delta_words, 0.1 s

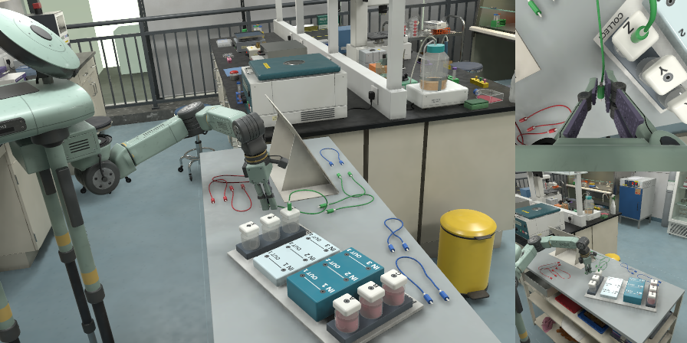R -19 656 1238, 17 98 7, -22 10 -97, 11. Base. Camera 750, -3 41 91, 100 8 0

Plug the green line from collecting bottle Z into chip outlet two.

R right 14 up 48 near 38 tipaway 2 ccw 10 tipright 12 close 2
